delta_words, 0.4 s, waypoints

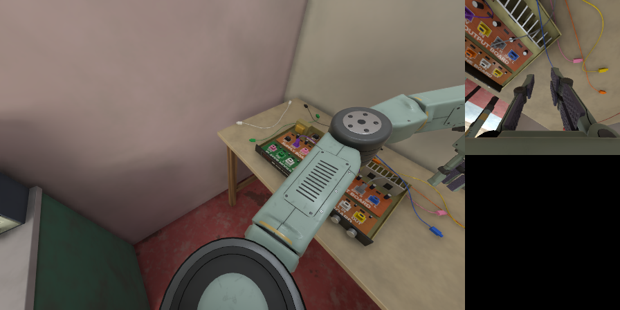R 577 388 254, -5 99 -15, 99 4 -10, 30. Base. Camera 546, 0 75 67, 100 0 0

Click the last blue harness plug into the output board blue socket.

R right 37 down 8 near 65 tipnear 6 ccw 28 tipright 2 B500500500
